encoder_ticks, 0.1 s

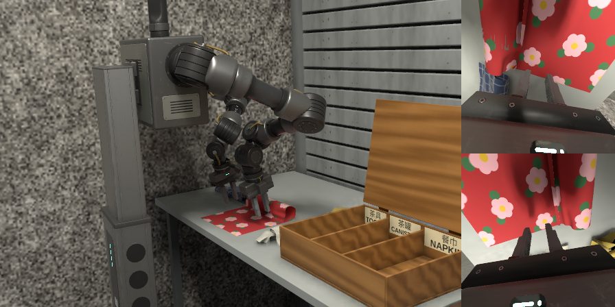R joints 66 11 -119 116 -70 -49 97, 335 -105 55, 22 4 -97, 96 14 22, 30. L joints 70 -3 -131 116 -73 -45 133, 306 92 54, 23 3 -97, -96 -14 -23, 30. Torso joints 888. Base. Camera -468 -1693 639, 39 90 -21, 91 -41 -6
2800,2172,690,3365,1248,1495,3149,30,2847,2012,562,3372,1217,1537,3566,30,888,0,0,2048

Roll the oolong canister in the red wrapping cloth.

2817,2149,667,3408,1230,1557,3221,30,2845,2011,578,3411,1230,1581,3578,30,887,0,0,2048
